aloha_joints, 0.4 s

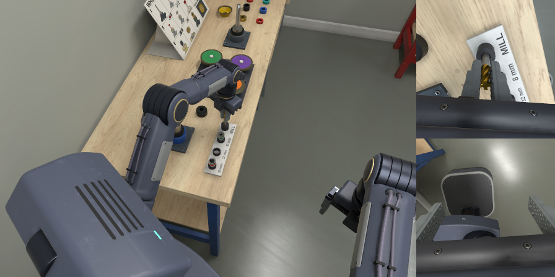R joints -6 9 16 85 -21 94 22, 401 -195 327, 0 0 -100, 0 -100 0, 110. L joints 3 47 -17 61 -8 68 -11, 594 348 81, 0 0 -100, 0 -100 0, 11. Torso joints 521. Base. Camera 15 -172 1030, 40 42 -81, 71 -71 -3
[0.047, 0.825, -0.294, 1.071, -0.139, 1.184, -0.195, 0.10, -0.101, 0.149, 0.285, 1.485, -0.366, 1.645, 0.385, 1.00, 0.521, 0.000, 0.000, 0.000]

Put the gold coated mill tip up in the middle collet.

[0.030, 0.786, -0.295, 1.036, -0.143, 1.261, -0.196, 0.06, -0.101, 0.148, 0.285, 1.486, -0.365, 1.645, 0.385, 1.00, 0.521, 0.000, 0.000, 0.000]
